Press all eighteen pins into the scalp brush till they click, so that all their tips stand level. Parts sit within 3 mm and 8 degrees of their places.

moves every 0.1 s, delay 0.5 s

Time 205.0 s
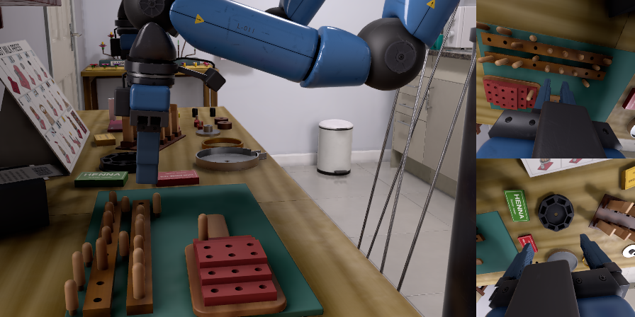C515 R444543527500600500481500598094e520507535 L461558426492600498483500599022e545510431

hold
hold
L501511499
L501520499
L501518500
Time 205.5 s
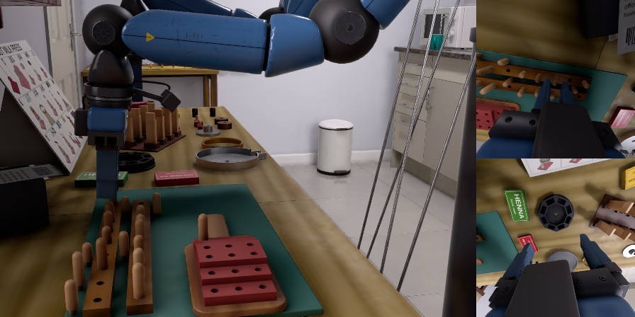C515 R444543527500600500481500598094e520507535 L451565432492600498483500599022e536504434

L501511500
L501505500
hold
L500500500
L500500500500500500478
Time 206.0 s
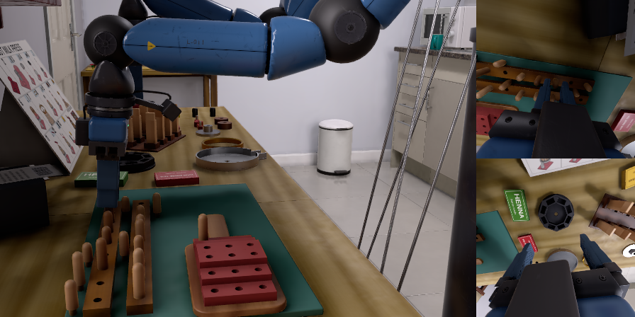C515 R444543527500600500481500598094e520507535 L451570432491600499483500599022e536504433

hold
hold
hold
hold
hold
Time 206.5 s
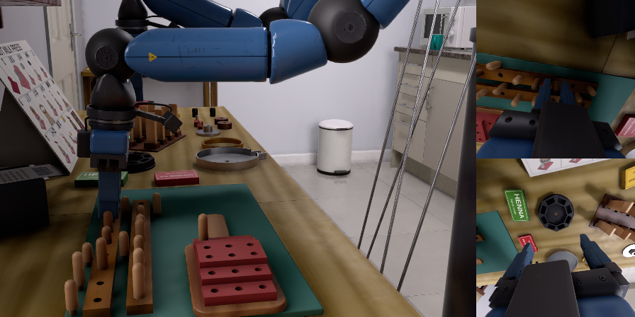C515 R444543527500600500481500598094e520507535 L451573432491600499483500599022e536504433

L500498500
L501488499
L504478497
L515475489
L527477480
L535482473
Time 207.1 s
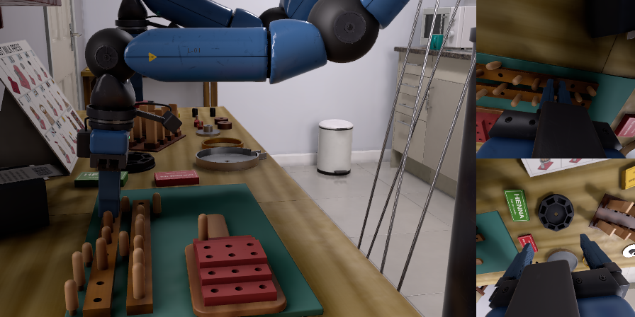C515 R444543527500600500481500598094e520507535 L451572432491600499483500599011e536504433

L539488471
L540492470
L540495469
L539496470
L537498472
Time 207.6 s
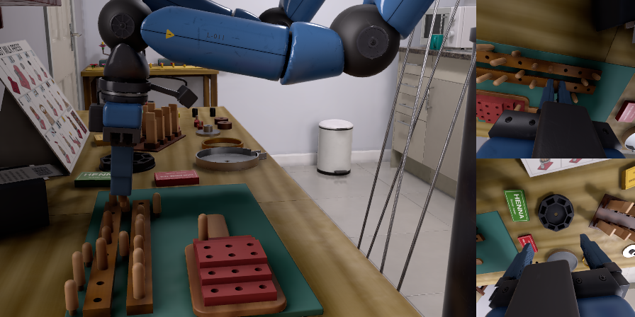C515 R444543527500600500481500598094e520507535 L462560424491600499483500599011e546511431

L531499477
L523499483
L511500491
hold
L500500500
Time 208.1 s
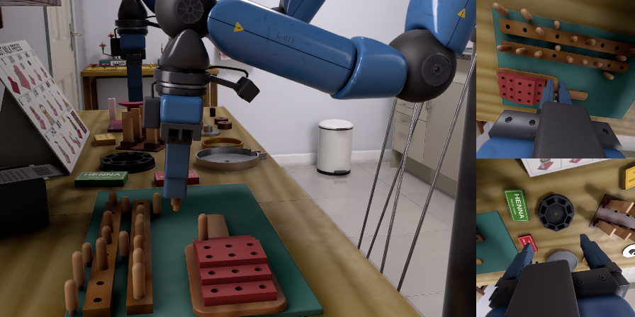C515 R444543527500600500481500598094e520507535 L483557408491600499483500599011e564518427

hold
L500501500
L500509500
L500517500
L500519500
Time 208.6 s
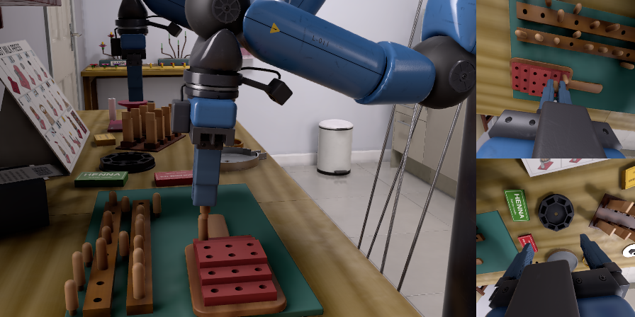C515 R444543527500600500481500598094e520507535 L489557403491600499483500599011e568519427

L500517500
L500513500
L500511500
L501512500
L501515500
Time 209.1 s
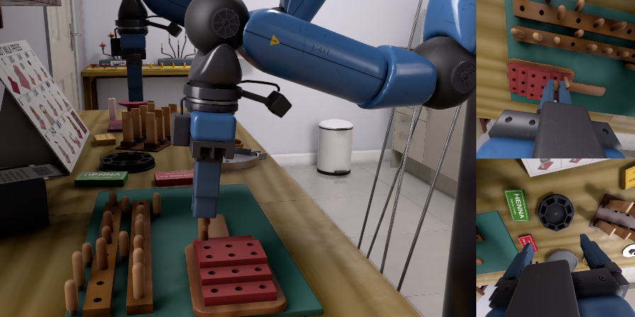C515 R444543527500600500481500598094e520507535 L489564403492600499483500599011e569519427

L501514500
hold
L500503500
L500497499
L500495499
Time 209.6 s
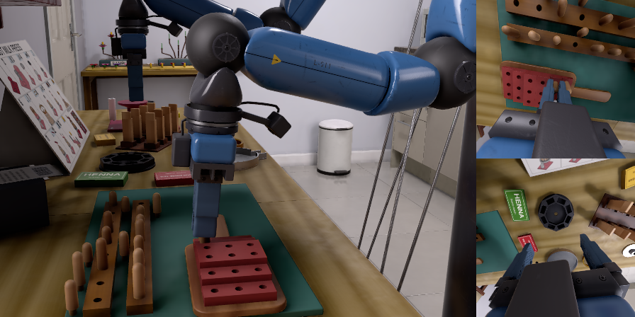C515 R445542527500600500481500598094e520507535 L489569403490600498483500599012e570520428

hold
hold
hold
hold
hold
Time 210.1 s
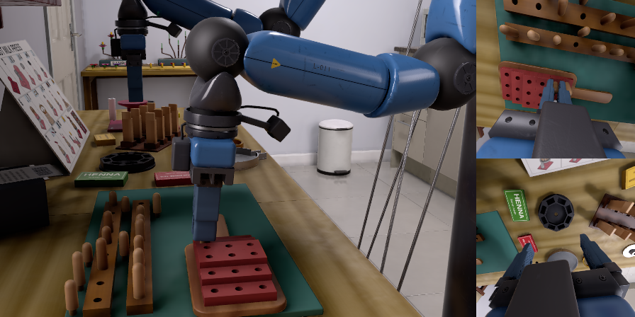C515 R444543527500600500481500598094e520508535 L489569403491600499483500599011e570520428

L500502501
L500504501500500500510
L501502500500501500505
L501501500
hold
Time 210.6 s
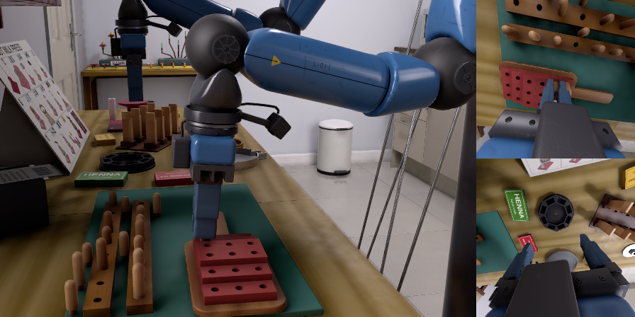C515 R444543527500600500481500598094e520507535 L489568403491600499483500599011e570520427

L500498500
L500490500
L500480501
L498471503
L493469506500500500506
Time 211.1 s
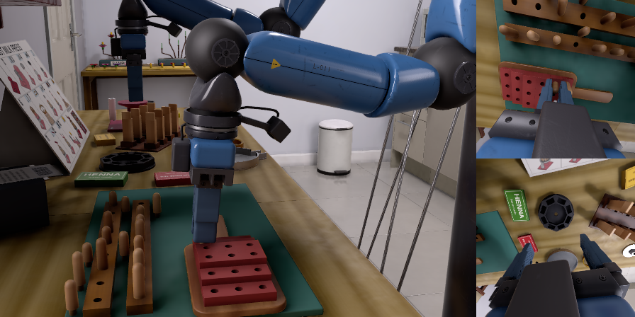C515 R444543527500600500481500598094e520507535 L489569403491600499484500599016e570520428

L482481515
L472497525
L467506528
L468510528
L470514527
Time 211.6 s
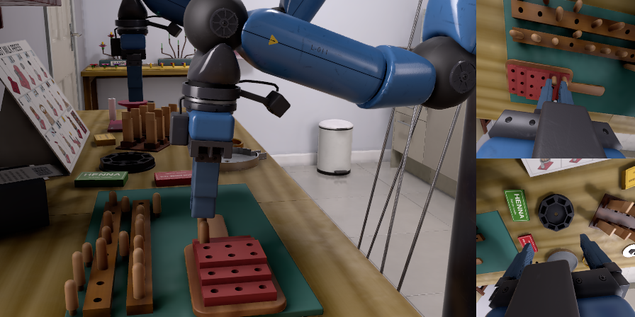C515 R444542527500600500481500598094e520507535 L488558404491600498484500599016e567519427

L473517524
L480517518
L486514512
L493508506
hold
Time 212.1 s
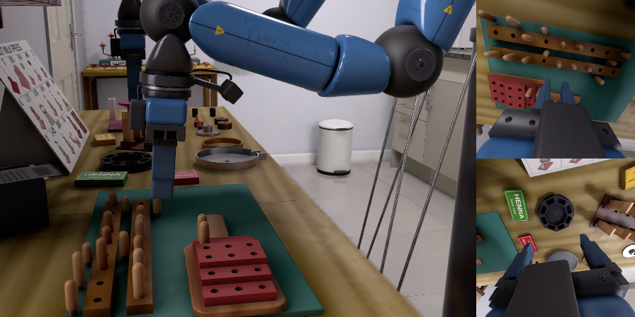C515 R444543527500600500481500598094e520507535 L471561419492600498484500599022e554515429

hold
hold
hold
L500509499
L500518499500499500500
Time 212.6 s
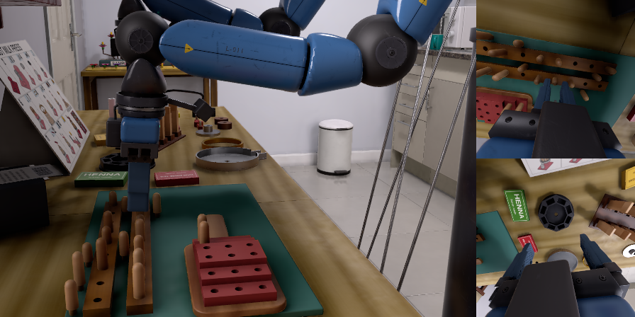C515 R444543527500600500481500598094e520507535 L464567425492600498484500599022e549512431

L501517500
L501511500
L500506500
hold
hold
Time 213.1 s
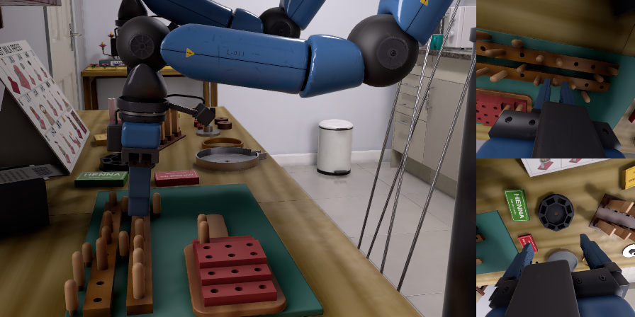C515 R444543527500600500481500598094e520507535 L464572424492600499483500599022e549512431

L501499500500500500478
hold
hold
hold
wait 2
L500498500
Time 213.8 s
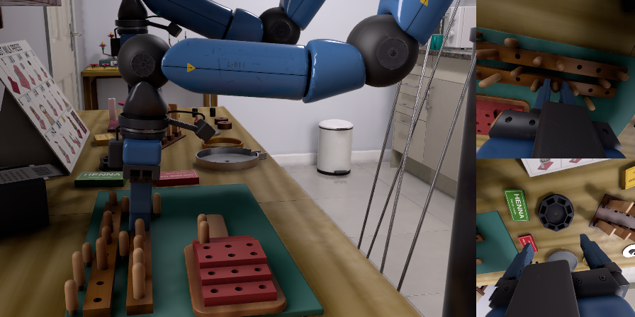C515 R444543527500600500481500598094e520507535 L464574424491600498483500599022e549512431

L500487500
L502476498
L512473487
L523475475
L531481467
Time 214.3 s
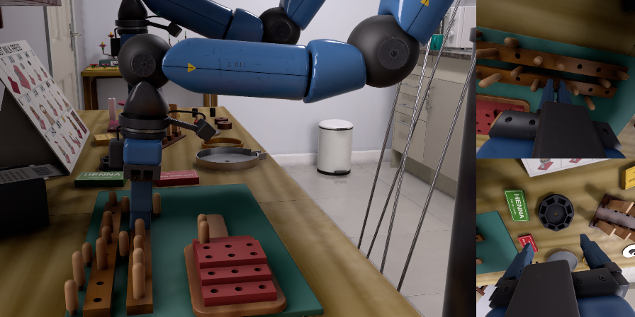C515 R444543527500600500481500598094e520507535 L464574424491600499483500599011e549512431

L535488462
L536494461
L534496464
L528498471
L520499479
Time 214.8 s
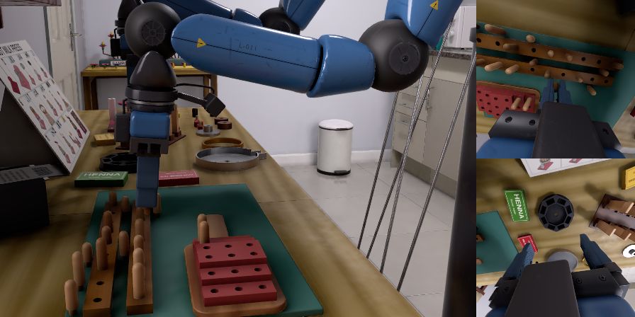C515 R444543527500600500481500598094e520507535 L471562417491600499483500599011e556515428

L511500489
L503500496
hold
hold
L501511500
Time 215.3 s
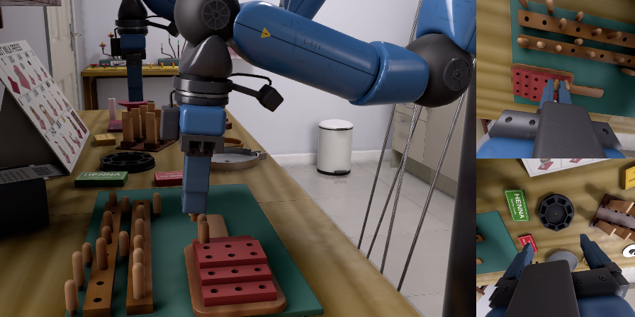C515 R444542527500600500481500598094e520507535 L489559399491600499483500599011e567519425

L501522500
L501521499
L500515499
L500513500
L501516500
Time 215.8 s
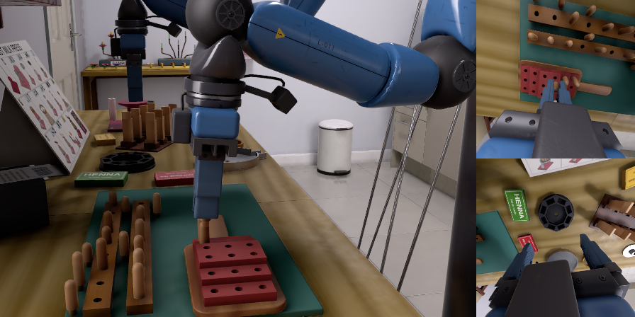C515 R444543527500600500481500598094e520507535 L490559397491600498483500599011e568519425

L501514500
L501509500
L500502499
L500496499
L500495499
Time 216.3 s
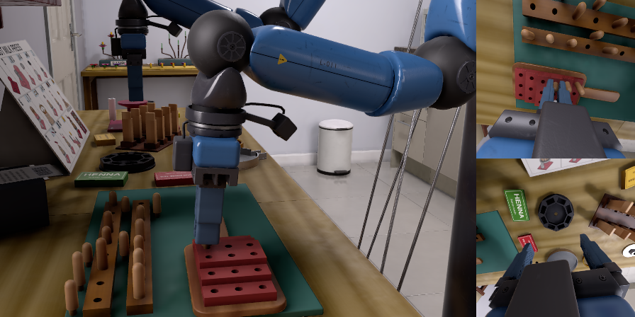C515 R445542527500600500481500598094e520507535 L490568397491600498483500599011e569519426

L500495500
hold
hold
hold
hold
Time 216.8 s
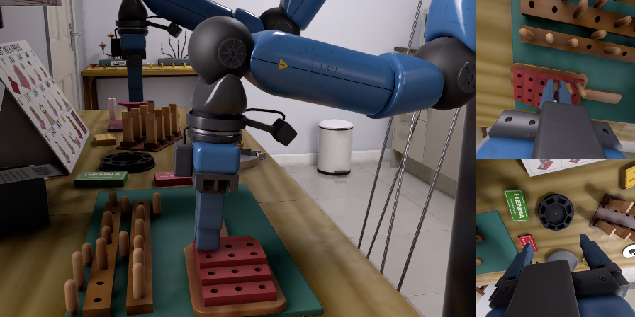C515 R444543527500600500481500598094e520508535 L490568396492600499483500599011e569520426

L500501500
L500504500500500500510
L500503500500500500505
hold
hold
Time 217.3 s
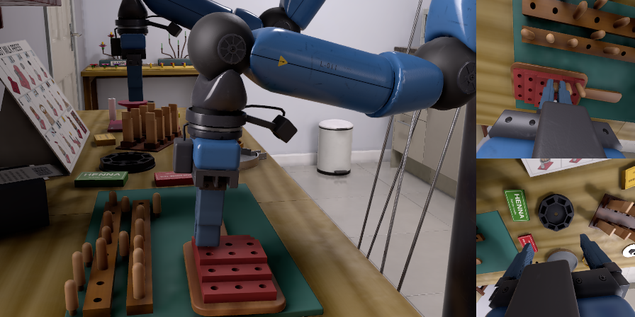C515 R444542527500600500481500598094e520507535 L490568396491600498483500599011e569519426

hold
hold
L501498500
L501489500
L499479501
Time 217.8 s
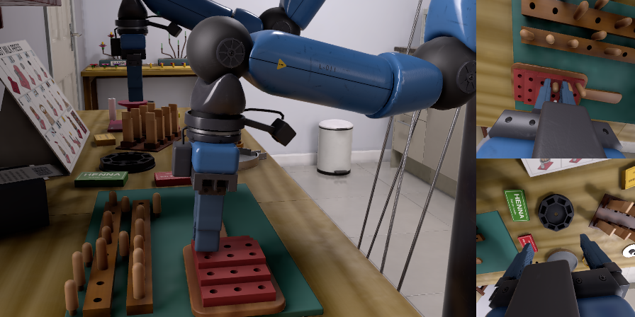C515 R444542527500600500481500598094e520507535 L490569396491600498483500599016e569519426

L490475504
L481478509500500500506
L470489515
L462500518
L458505519
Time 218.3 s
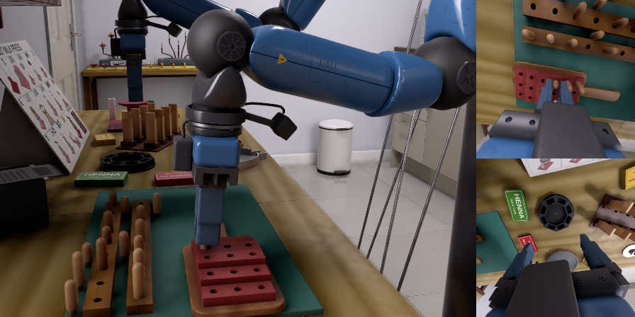C515 R444543527500600500481500598094e520507535 L490564397491600498483500599016e569519426

L459508520
L461511519
L464513517
L472512514
L480511510
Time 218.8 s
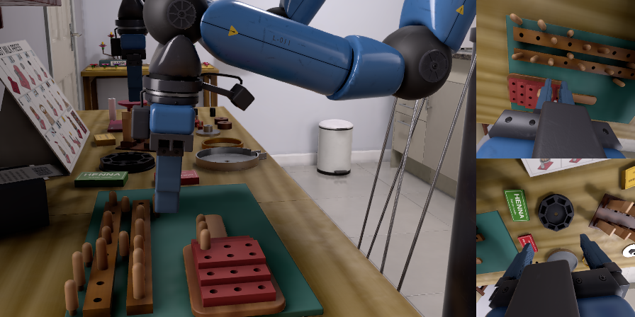C515 R444543527500600500481500598094e520507535 L473560404492600498483500599022e554514425

L490506505
hold
hold
hold
hold
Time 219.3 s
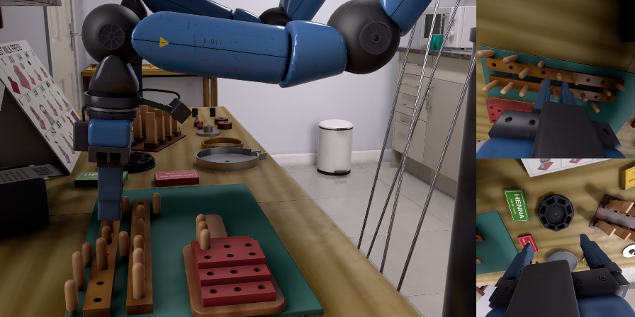C515 R444543527500600500481500598094e520507535 L455566413492600498483500599022e539506426

L500511500
L501520500
L501517500
L501511500
hold
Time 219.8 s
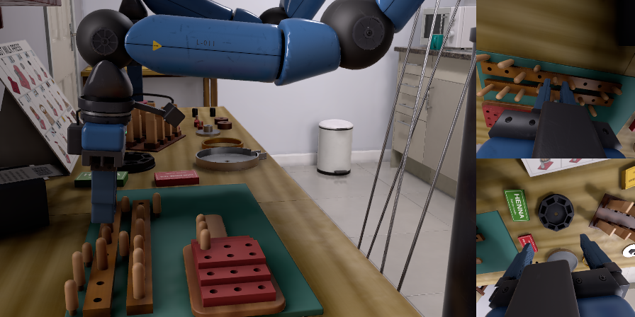C515 R444543527500600500481500598094e520507535 L455567413491600498483500599022e539506426

hold
L500500500500500500478
L500500500
hold
hold
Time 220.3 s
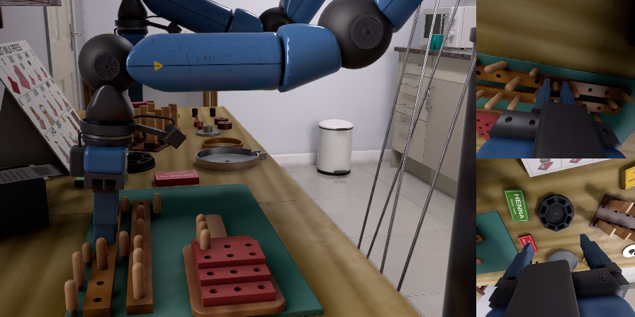C515 R444543527500600500481500598094e520507535 L455574413491600499483500599022e538506426

hold
hold
L500498500
L501489500
L503479498
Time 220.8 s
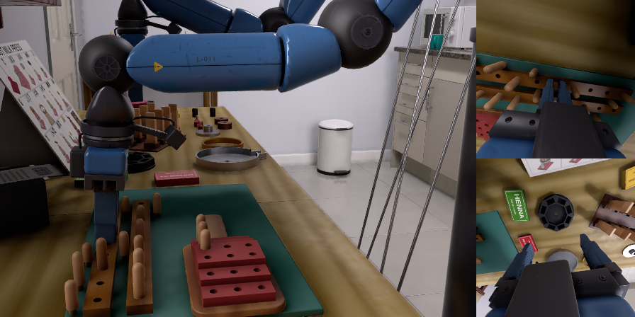C515 R444543527500600500481500598094e520507535 L455574413492600499483500599011e538505426

L513474492
L523474485
L532480480
L537487477
L539493475
L540496474
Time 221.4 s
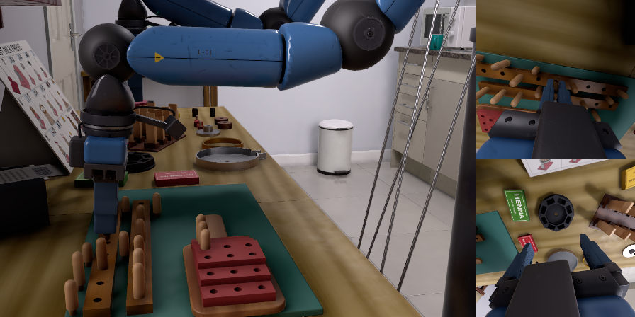C515 R444543527500600500481500598094e520507535 L456568412491600498483500599011e541507426

L539497475
L536498477
L530500481
L521500487
L511500493
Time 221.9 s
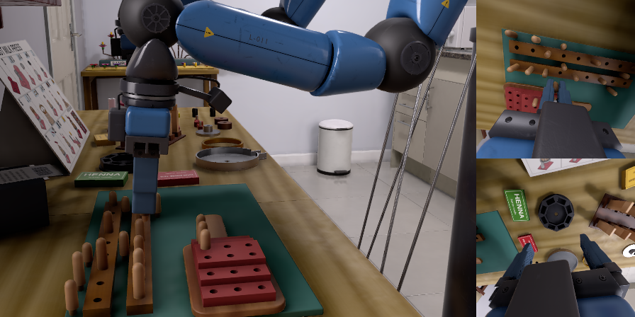C515 R444543527500600500481500598094e520507535 L475559400491600499483500599011e557515423

hold
hold
hold
L500511500
L501521500
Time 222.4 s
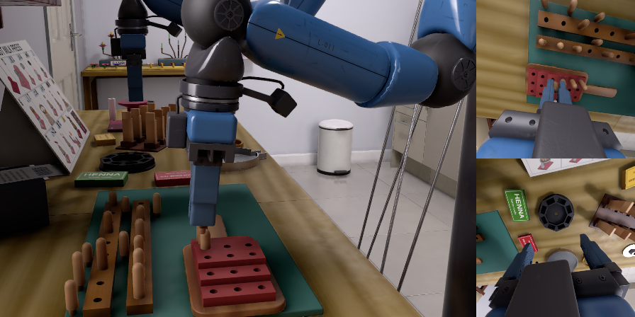C515 R444542527500600500481500598094e520507535 L491559390491600499483500599011e567518423

L501520500
L500515500
L500513500
L501514500
L501511500
